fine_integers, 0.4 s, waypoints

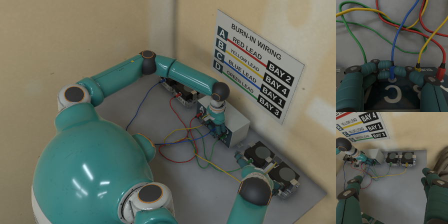R 357 -314 302, 63 38 -68, 25 -93 -28, 126, tips 0 -75 146, 12 74 147, -12 74 147. L 502 18 49, -1 2 -100, 4 100 2, 4, tips 0 11 129, 12 -9 131, -12 -10 130. Base. Camera -172 -597 1148, 40 55 -74, 81 -59 0
35723,-31375,30164,-25786,-1905,-10127,12610,0,-7496,14555,1151,7376,14668,-1152,7376,14668,50223,1762,4901,-621,-31315,-334,371,0,1137,12856,1151,-882,13079,-1152,-1005,13045,0,0,0

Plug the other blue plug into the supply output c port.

35884,-31321,30106,-25790,-1901,-10111,12610,0,-7487,14559,1152,7360,14675,-1151,7360,14675,51802,2115,5049,-709,-31397,-327,0,0,-153,12046,1151,191,12447,-1151,155,12358,-3,-10,-1
